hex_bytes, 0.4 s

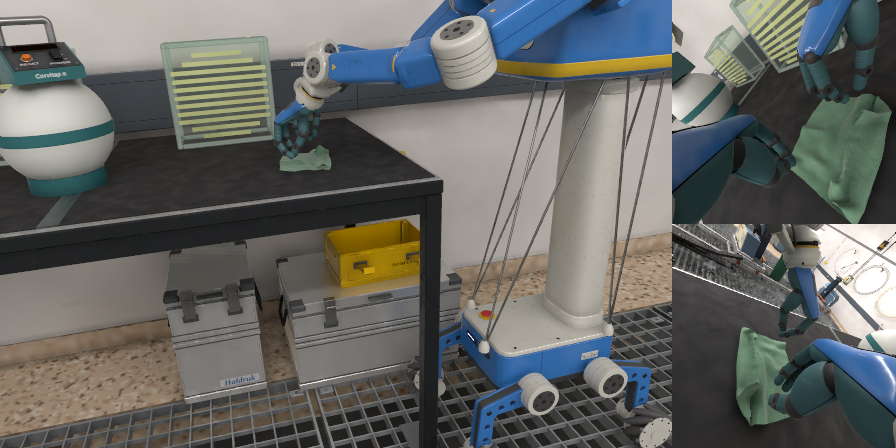R -83 285 1347, 2 100 -1, -55 0 -83, 13, tips 15 34 124, 21 61 125, 4 62 125. L -115 297 1207, 2 100 6, 92 0 -39, 0, tips 14 -52 119, 22 -51 123, 4 -53 123. Base. Camera 1172, -2 37 93, 100 6 0

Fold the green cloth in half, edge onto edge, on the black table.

7A08168187CC897B7BDF480080080080080080080080080083A86882283985E61EE257EA8177ED8167F08087F77EF808800800800
